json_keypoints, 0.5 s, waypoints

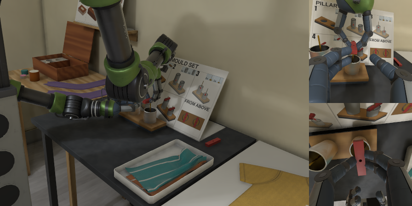R 537 68 933, -1 -4 -100, -1 -100 4, 12, tips 0 -15 145, 12 14 147, -12 14 147. L 441 60 940, 99 -13 -1, -13 -99 3, 35, tips 0 27 145, 12 -25 147, -12 -25 147. Base. Camera -279 -756 1394, 66 65 -39, 71 -70 5
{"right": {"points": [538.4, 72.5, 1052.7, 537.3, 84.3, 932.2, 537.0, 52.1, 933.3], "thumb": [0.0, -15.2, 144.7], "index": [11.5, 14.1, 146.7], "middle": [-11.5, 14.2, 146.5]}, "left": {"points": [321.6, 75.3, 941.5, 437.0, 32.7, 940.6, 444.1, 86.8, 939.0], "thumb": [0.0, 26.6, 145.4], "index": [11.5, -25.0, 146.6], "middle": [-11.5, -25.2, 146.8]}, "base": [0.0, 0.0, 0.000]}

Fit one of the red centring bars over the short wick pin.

{"right": {"points": [539.3, 74.9, 1045.1, 537.1, 80.0, 924.7, 537.0, 59.7, 925.6], "thumb": [0.0, 2.6, 137.4], "index": [11.5, -1.4, 140.8], "middle": [-11.5, 0.0, 140.7]}, "left": {"points": [321.6, 75.5, 941.5, 437.0, 32.6, 940.6, 444.1, 87.3, 939.0], "thumb": [0.0, 26.9, 145.2], "index": [11.5, -26.0, 146.4], "middle": [-11.5, -24.7, 146.7]}}
